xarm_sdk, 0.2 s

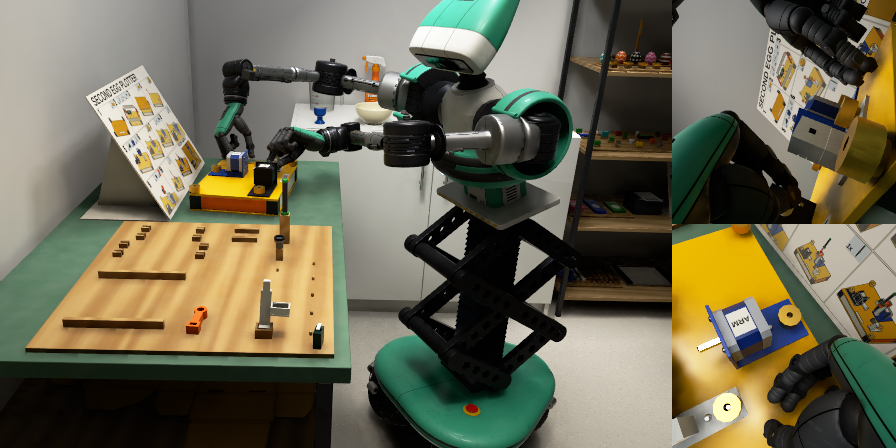R 582 -255 915, -43 30 -85, 90 15 -40, 13, tips 15 33 124, 24 61 125, 7 61 125, -10 40 66, -21 39 59. L 556 -131 928, 76 36 -54, -65 40 -64, 0, tips 15 -42 125, 16 -52 126, 7 -43 70, -10 -40 62, -21 -39 56. Base. Camera 1039 1251 1378, -40 -84 -38, -91 42 3
right.set_servo_cartesian([582.3, -254.8, 915.4, -154.9, -19.9, 90.6])
right.set_gripper_position(111)
right.move_thumb(15.0, 33.2, 124.1)
right.move_index(23.9, 60.5, 125.0)
right.move_middle(6.8, 61.0, 125.4)
right.move_ring(-9.6, 40.1, 65.8)
right.move_little(-21.5, 39.2, 59.3)
left.set_servo_cartesian([555.9, -130.7, 928.4, -130.1, 32.6, -89.1])
left.set_gripper_position(0)
left.move_thumb(15.5, -42.0, 124.6)
left.move_index(16.5, -51.9, 125.7)
left.move_middle(6.5, -43.5, 69.8)
left.move_ring(-9.6, -40.0, 62.1)
left.move_little(-20.6, -38.9, 55.9)
base.move(0.0, 0.0, 0.0)

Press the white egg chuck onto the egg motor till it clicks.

right.set_servo_cartesian([583.4, -254.4, 908.6, -154.3, -19.8, 90.4])
right.set_gripper_position(182)
right.move_thumb(15.0, 33.1, 124.1)
right.move_index(24.0, 61.0, 125.0)
right.move_middle(7.4, 76.5, 129.7)
right.move_ring(-9.7, 40.2, 65.6)
right.move_little(-21.1, 39.3, 58.8)
left.set_servo_cartesian([565.2, -117.3, 925.9, -130.1, 32.8, -88.5])
left.set_gripper_position(1)
left.move_thumb(16.4, -55.5, 119.0)
left.move_index(19.0, -38.0, 120.2)
left.move_middle(6.5, -43.5, 66.8)
left.move_ring(-9.6, -40.5, 59.7)
left.move_little(-20.6, -39.8, 55.1)
base.move(-0.1, -0.1, 0.0)
